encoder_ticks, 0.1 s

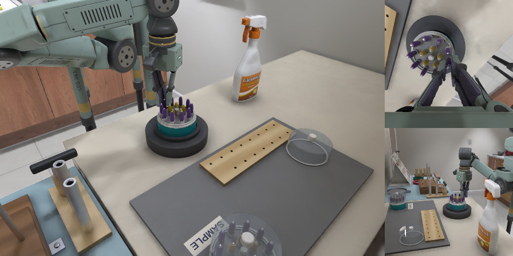R joints 56 107 -58 134 -55 99 128, 496 83 116, 0 0 -100, -67 -74 0, 9. Torso joints 617. Base. Camera 1065 -94 456, -73 34 -60, 40 92 2
2689,3266,1386,3572,1418,3178,3499,9,617,0,0,2048

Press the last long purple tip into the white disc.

2690,3267,1387,3572,1418,3177,3499,24,616,0,0,2048
